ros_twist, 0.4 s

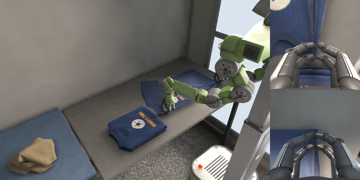R 398 -298 42, 0 0 -100, -100 0 0, 0, tips 18 -10 144, 18 7 143, -18 9 144, -18 -8 143. L 400 309 44, 0 0 -100, -100 0 0, 2, tips 19 11 144, 18 -8 143, -18 -8 143, -18 9 143. Base. Camera -410 1105 1106, 67 -43 -60, -58 -81 -6

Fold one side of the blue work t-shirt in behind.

right_twist: {linear: {x: -0.034, y: 0.001, z: -0.024}, angular: {x: 0.00, y: 0.00, z: 0.00}}
right_gripper: {position: 0.000}
right_thumb: {thumb_x: 0.000, thumb_y: 0.000, thumb_z: 0.000}
right_index: {index_x: 0.000, index_y: 0.000, index_z: 0.000}
right_middle: {middle_x: 0.000, middle_y: 0.000, middle_z: 0.000}
right_ring: {ring_x: 0.000, ring_y: 0.000, ring_z: 0.000}
left_twist: {linear: {x: -0.038, y: 0.002, z: -0.028}, angular: {x: 0.00, y: 0.00, z: 0.00}}
left_gripper: {position: 0.000}
left_thumb: {thumb_x: 0.000, thumb_y: 0.000, thumb_z: 0.000}
left_index: {index_x: 0.000, index_y: 0.000, index_z: 0.000}
left_middle: {middle_x: 0.000, middle_y: 0.000, middle_z: 0.000}
left_ring: {ring_x: 0.000, ring_y: 0.000, ring_z: 0.000}
cmd_vel: {linear: {x: 0.000, y: 0.000}, angular: {z: 0.000}}
